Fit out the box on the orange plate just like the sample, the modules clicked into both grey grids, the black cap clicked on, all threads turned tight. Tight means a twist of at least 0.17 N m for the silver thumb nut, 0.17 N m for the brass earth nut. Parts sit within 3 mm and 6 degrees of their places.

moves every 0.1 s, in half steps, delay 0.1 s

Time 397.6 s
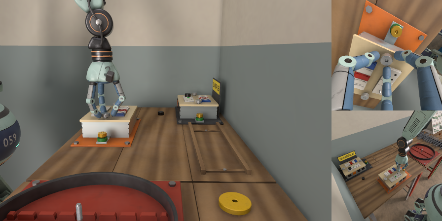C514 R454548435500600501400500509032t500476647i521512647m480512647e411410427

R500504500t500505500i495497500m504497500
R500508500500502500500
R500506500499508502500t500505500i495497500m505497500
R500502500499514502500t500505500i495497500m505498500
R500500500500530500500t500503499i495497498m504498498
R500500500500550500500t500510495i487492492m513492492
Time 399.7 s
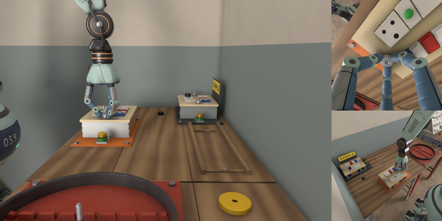C514 R455550435500600501600500504018t500483646i515508646m486509646e413411427

R498498499500612500500
R498498499500614500500
R498498499499612502500
R498498499499612502500
R498498499500612500500
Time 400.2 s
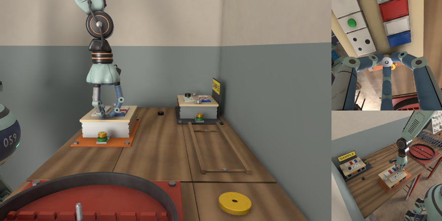C514 R455550435500600500553500415018t500483646i515508646m485509646e413411427

R498498499500614500500
R498498499500614500500
R497498501500612500500
R497498501500612500500
R498498499499612502500
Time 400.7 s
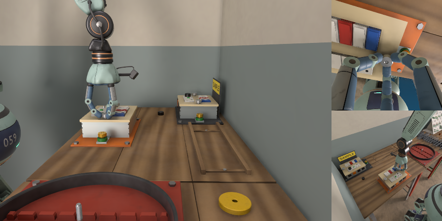C514 R455550435500600501452501412018t500483646i515508646m485509646e413411427

R500498500499604502500
R499498502500566500500
R499498502500524500500
hold
hold
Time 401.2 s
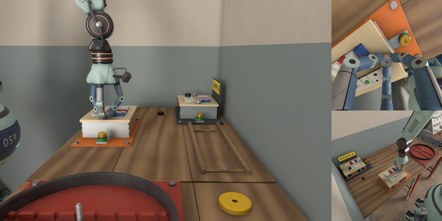C514 R455550435500600501411500455018t500483646i514508646m485508646e413411427

R500496500500498500500t500515492i480490488m518488488
R500494500500496500500t500505498i493496497m506495497
R500492500500492500500t500499500i501500500m499500500
R500490500500486500500t500497500i503501500m498502500
R499492502501470498500t500496499i504502499m497502499
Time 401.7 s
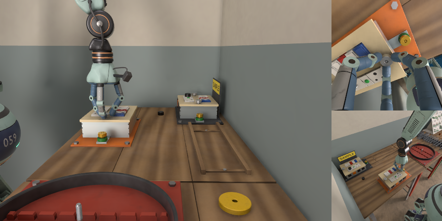C514 R455549435500600500413500450023t500480646i516509647m483509646e412411427

R500496500501450498500
R500498500500424500500t500498500i503502500m497501500
R500500500500402500500t500499501m498501501
R500500500500390500500t500499501m498501501
R500500500500388500500i501501501
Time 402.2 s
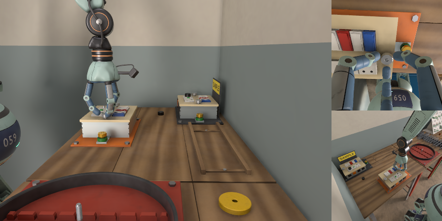C514 R454548435500600500471500404030t500477646i520511646m480511646e411410427

R500500500500388500500t500499500m499501500
R500500500501386498500
R500500500501388498500
R500500500500388500500
R500500500500386500500
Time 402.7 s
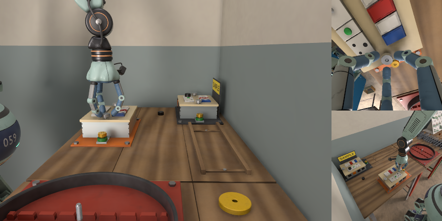C514 R454548435500600500569500427032t500476646i521512647m479512646e411410427

R500500500500388500500
R500500500500388500500
R500500500500388500500
R500500500500386500500
R500500500500386500500
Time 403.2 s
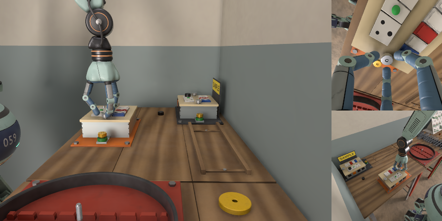C514 R454548435500600501597500524032t500476646i521512647m479512646e411410427

R500500500500388500500
R500500500500388500500
R500500500500388500500
R500500500500388500500
R500500500500388500500
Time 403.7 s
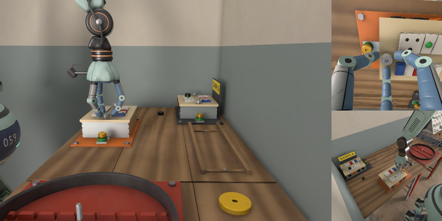C514 R454548435500600501528499596032t500476646i521512647m479512646e411410427

R500500500500390500500
R500500500500388500500
R500500500501388498500
R500500500501386498500
R500500500500388500500
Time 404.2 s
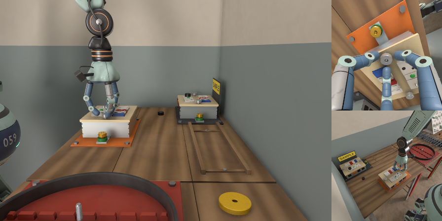C514 R454548435500600501431500572032t500476646i521512647m479512646e411410427

R500502500500388500500
R500504500500394500500
R500502500500434500500
R500500500500476500500
hold
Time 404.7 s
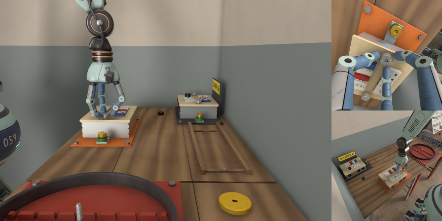C514 R454549435500600500400500509032t500476646i521512647m479512646e412411427

hold
R500504500t500505500i495497499m505497500
R500508500500504500500t500509500m508495500
R500506500500508500500t500504500i495497500m504498500
R500502500500514500500t500499500i496498500m504498500
R498500499500530500500t500502499i499499499m502499499
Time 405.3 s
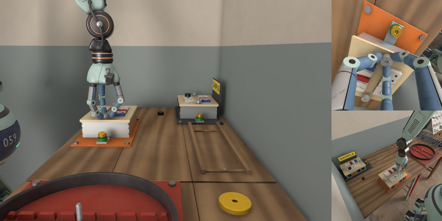C514 R455549435500600500401500513022t500481647i517510647m484510647e413411427

R500500500500550500500t500511496i490494494m511493494
R500500500500576500500t500518492i482490489m519488488
R500500500500600500500t500520490i478488486m522485485
R498500499500610500500t500520489i477488485m523485484
R498500499499612502500t500521489i476487484m524484483
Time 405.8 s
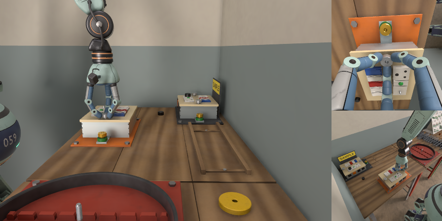C514 R455550435500600501430500571019t500483646i515509645m486509646e413411427

R500500500499614502500
R500500500500612500500
R500500500500612500500
R500500500500614500500
R500500500499612502500
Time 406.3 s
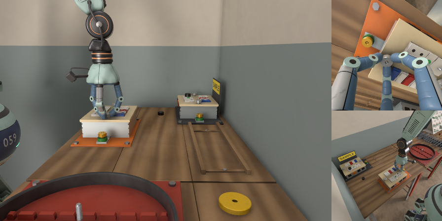C514 R455550435500600500527500596018t500483646i514509645m485509646e413411427

R500500500500612500500
R498500499500614500500
R498500499500614500500
R500500500502614501500
R500500500502612501500i477485484m525483482
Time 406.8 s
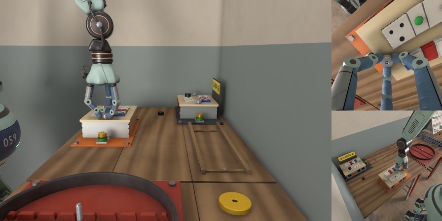C514 R455550435500600500597500524018t500483646i514509645m485509646e413411427

R498500499500612500500
R498500499499614502500
R498500499499612502500
R498500499500612500500
R498500499500612500500
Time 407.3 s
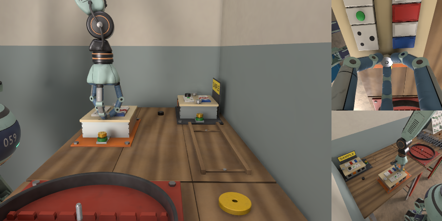C514 R455550435500600500569500428018t500483646i515509645m486509646e413411427

R498500499500612500500
R498500499500614500500i476487485m524483483
R498500499500612500500
R500500500499612502500
R500500500499612502500
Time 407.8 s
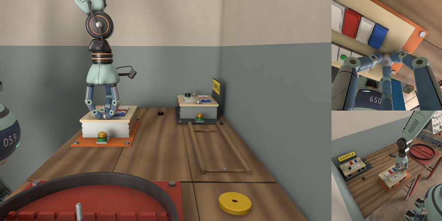C514 R455550435500600501472501404018t500483646i515509645m486509646e413411427

R498500499500612500500
R498500499500606500500
R499500502500566500500
hold
hold
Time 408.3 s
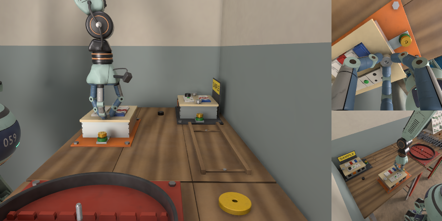C514 R455550435500600501411501455018t500483646i514509645m485508646e413411427

hold
R500498500t500511495i488492493m513491493
R502496501497498501500t500499500i499500500m501500500
R502494501497492501500t500498500i502501500m498501500
R502492501500484500500t500496500i503502500m497502500
R502494501503470499500t500496499i503502499m497502499
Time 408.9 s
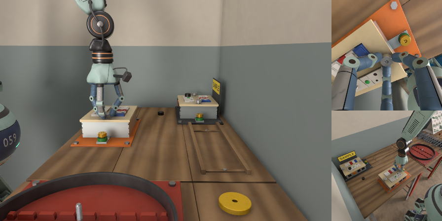C514 R455549435500600500413500451023t500480647i516510646m483510647e412411427

R500496500500452500500t500497500
R500498500500424500500t500498500i502501500m498501500
R500500500500400500500i502500501m498501501
R501500498500392500500t500499500i502500501
R500500500500388500500
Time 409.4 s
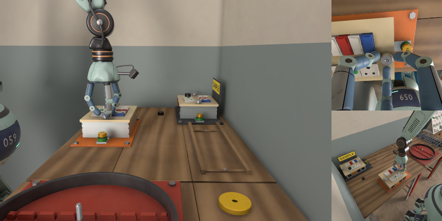C514 R455548435500600500461500408030t500477646i520512646m480512647e412411427

R500500500500388500500
R500500500500388500500
R500500500502388501500
R500500500502388501500
R500500500500390500500
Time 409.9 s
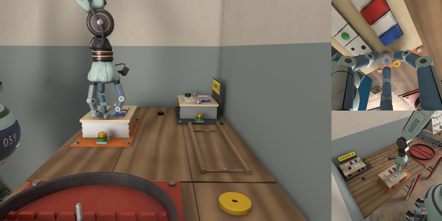C514 R455548435500600500560500420031t500476646i520512646m480512647e412411427

R500500500501388498500
R500500500502388501500
R500500500500388500500
R500500500500388500500
R500500500500390500500
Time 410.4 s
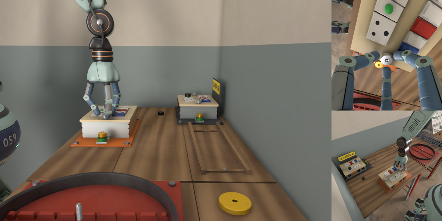C514 R455548435500600500599500511031t500476646i520512646m480512647e412411427

R500500500500388500500
R500500500500388500500
R500500500500388500500
R500500500500388500500
R500500500500388500500
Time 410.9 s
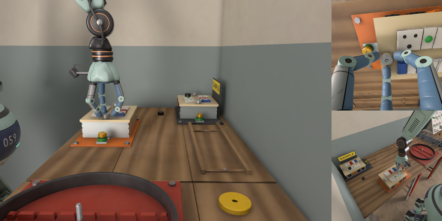C514 R455548435500600500541500591031t500476646i520512646m480512647e412411427

R500500500500390500500
R500500500500388500500
R500500500500388500500
R500502500500388500500
R500504500500394500500
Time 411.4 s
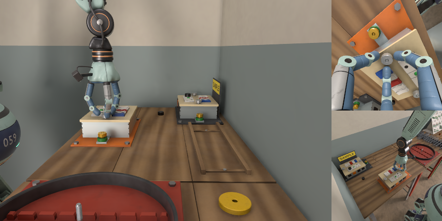C514 R455548435500600500441500581031t500476646i520512646m480512647e412411427

R500502500500434500500
hold
R500500500
hold
Rt500504500i496498500m505497499
R500506500
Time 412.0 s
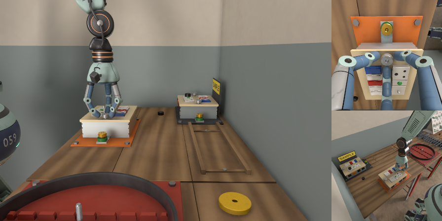C514 R455549435500600500415500552031t500476646i520512646m480512647e412411427

R500510500500502500500t500504500i496498500m505497500
R500508500500508500500t500504500i496498500m504498500
R500502500500514500500t500504500i500500501m499500500
R500500500500530500500t500505498i492495496m508495496
R500502500500550500500t500516491i477487485m522487485
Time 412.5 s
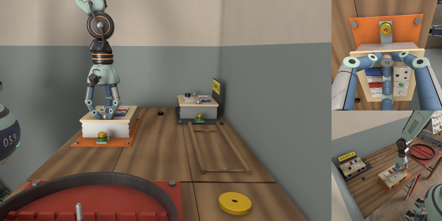C514 R455550435500600500419500559022t500482647i517510647m484510647e413412427

R500502500500574500500t500526483i466481473m533480473
R500500500500596500500t500528482i465481471m535480471
R500498500500606500500t500527483m534480472
R500498500500606500500
R500498500500608500500
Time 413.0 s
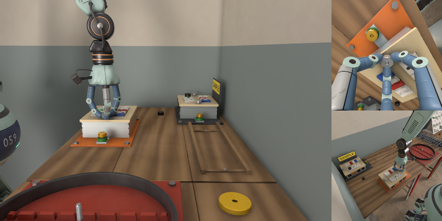C514 R455551435500600500486500599017t500484645i515508645m486509645e414412427

R500498500500608500500
R500498500500608500500
R500498500500608500500
R500498500500608500500
R502498501500608500500
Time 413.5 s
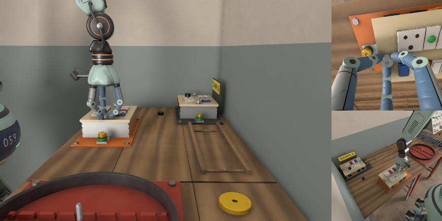C514 R455551435500600500576500565017t500484645i515508645m486509645e414412427

R502498501500608500500
R502498501500608500500
R502498501500606500500
R502498501500604500500
R502498501500594500500
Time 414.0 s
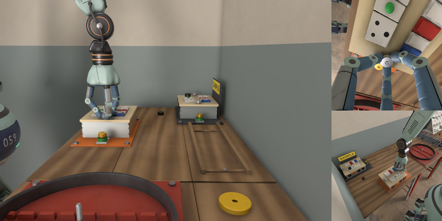C514 R455551435500600500596500471017t500483645i515508645m486508645e414412427

R502498501500576500500
R502498501500558500500
R502498501500546500500i465483472m533479473
R502498501500538500500
R502498501500532500500
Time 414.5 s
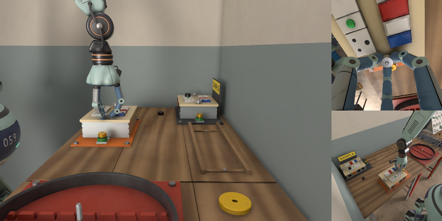C514 R454551435500600501563501422018t500484645i516508645m486509645e414412427

R502498501498524499500
R502498501498520499500
R503498499500516500500
R503498499500514500500i463484471m532478472
R503498502500514500500
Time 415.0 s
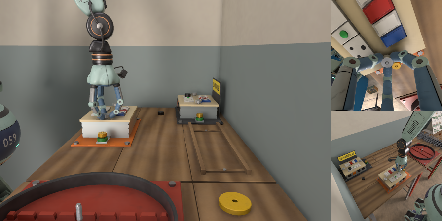C514 R454551435500600500546500411018t500483645i516507645m487510645e414412427

R503498502500514500500t500527482i463486471m531477472
R503498499501514498500
R503498499501514498500
R503498499500514500500
R503498499500514500500
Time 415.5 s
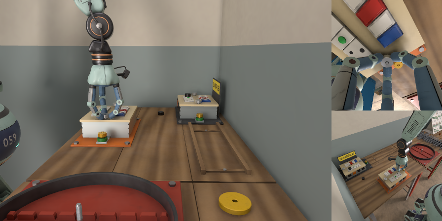C514 R454551435500600500534500406018t500484645i516508645m487509645e413412427

R502498501500516500500
R503498499500516500500
R503498499500514500500
R503498499500514500500i462486472m530476473
R503498499500514500500
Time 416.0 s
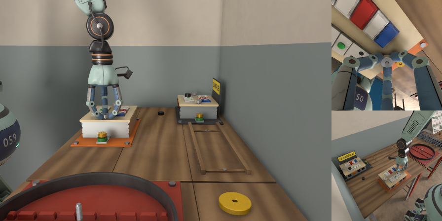C514 R454551435500600500521500402018t500483645i516507645m487510645e414412427

R503498499500514500500
R503498499500514500500
R503498499500516500500
R503498499500516500500
R503498499501514498500i462487471
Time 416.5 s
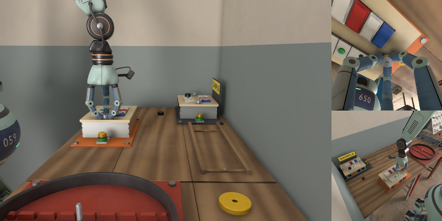C514 R454551435500600500508500400018t500483645i516507645m487509645e414412427

R503498499501514498500
R503498499500514500500
R503498499500510500500
hold
Ri461488471m529475472
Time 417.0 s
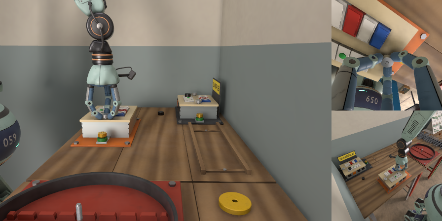C514 R454551435500600500498500400018t500483645i516507645m487510645e413412427

hold
R503498499500502500500
R503498499500506500500
R503498499500512500500
R503498499500516500500
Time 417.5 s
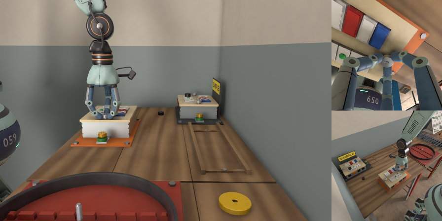C514 R454551435500600500495500400018t500483645i516508645m487510645e414412427

R503498499500516500500t501527483i461489471m529474473
R503498499500514500500
R503498499500512500500
R500498500500508500500t501527483i462490472m530472471
R498498499500506500500
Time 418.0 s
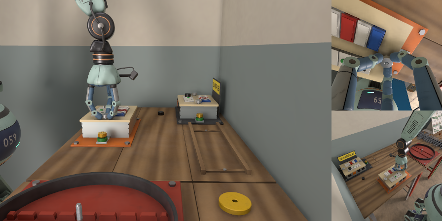C514 R455550435500600500484500401017t500484645i514507645m485511646e414412427

hold
hold
R498498499501508498500t501527482i462492472m530471470
R497498501501514498500
R499498502500514500500
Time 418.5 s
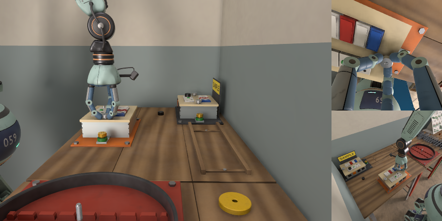C514 R455550435500600501479501402018t500483645i508514644m486510646e413412427

R503498502498514499500t501528482i490481490
R502500492500514500500t500525485i500484498m527500484
R499498490500514500500t500523486
R498500492500514500500t500523486i497487494m527500485
R498502492500514500500t500523488i497489496m526501488
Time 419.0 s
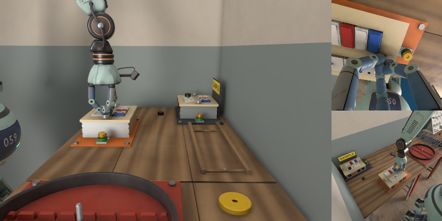C514 R455550436500600500467500406009t500487645i489503634m491489639e413412428

R498500492500514500500t500518493i501492501m520504494
R499500490500514500500t500512496i507495505m513508498
R499502490500514500500t500509496i509497506m510510499
R499504490499514502500t500507496i511498506m508511500
Rt500506497i512499507m506512501
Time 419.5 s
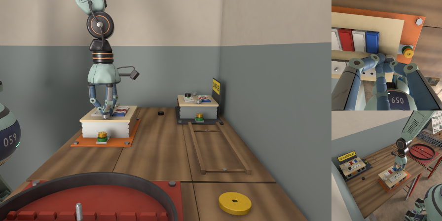C514 R455550436500600501455501411007t500487647i492503636m492489642e413411427

Rt500505498i513500508m504513502
R500506491t500505498i514500508m503513502
Rt500505498i514501508m503514503
Rt500504498m502514503
Ri514501508
R500508491498502499500t500504499i514501509m502514504
R500508491498506499500
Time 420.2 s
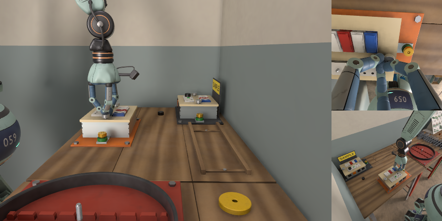C514 R455549436500600501452501412007t500486647i493503637m491490642e413411427

R502508492500510500500i515502509m502514504
R502508492500512500500
R501508494499514502500t500504498m502514503
R499510493499514502500
R500510491498514499500
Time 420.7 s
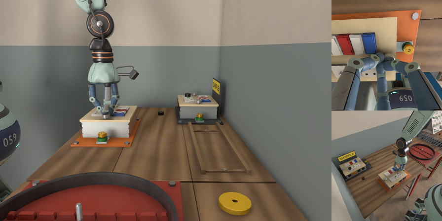C514 R455549436500600501442501418007t500485648i495504638m490491643e413411427

R502510492498514499500
R501510494500514500500
R501510494499514502500
R501510494497514501500
R501510494498514499500
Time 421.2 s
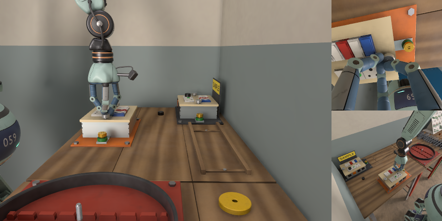C514 R455549436500600501432500427008t500485648i495504638m489492643e412411427

R501510494500514500500
R502510492499514502500
R502510492497514501500
R501510494498514499500
R499510493500514500500
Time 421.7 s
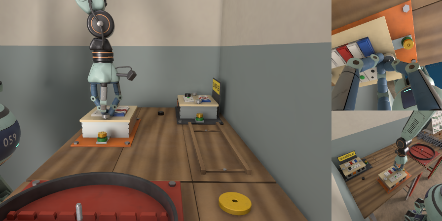C514 R455549436500600501423501436008t500485648i495506638m489494644e412411427

R499510493500514500500
R501510494497514501500
R501510494497514501500
R501510494500514500500
hold
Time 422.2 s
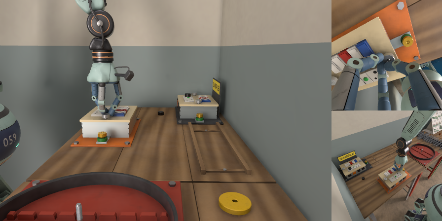C514 R455549436500600501415501447008t500484648i495506639m489495644e412411427

hold
hold
R502506492t500502499i506500504m501503501
R502500492t500499500i499500500m500499500
R499494493t500498500i502501500m498501500
R500490496t500496500i503502500m497503500
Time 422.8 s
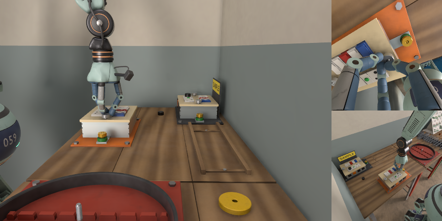C514 R455548435500600501415501448011t500482648i495507639m486494645e412411427

R499490497t500491499i513505503m492509500
R500492500t500492499i518505506m489512501
R500496500498494499500t500496499i518504506m494514502
R500498500500486500500t500500499i513502504m499510502
R500500500499466502500i508501502
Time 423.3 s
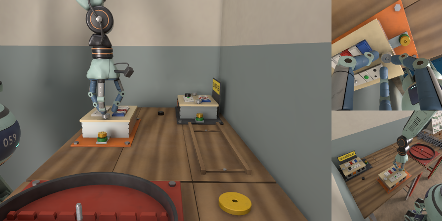C514 R455546435500600501418501443030t500475647i515512645m478510646e410410427

R500500500500444500500i505501501m501502500
R500500500500428500500
R500500500500424500500m500501500
R500502500500424500500
R500504500500428500500
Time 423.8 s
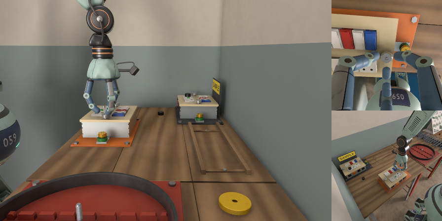C514 R455546435500600500466500406032t500476647i520512646m479512646e410410427

R500506500500442500500
R500506500500462500500
R500504500500480500500
hold
hold
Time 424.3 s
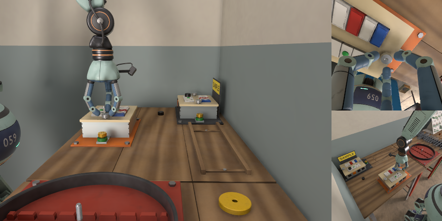C514 R455547435500600500498500400032t500476647i520512646m479512647e411410427

R500502500
R499504502
R499506502
R500506500
R500510500
R500512500
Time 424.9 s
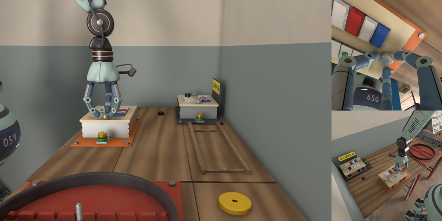C514 R455549435500600500498500400032t500476647i520512646m479512647e412411427

R498510499
hold
R500500500
hold
Rt500505500i497497500m504498500
hold
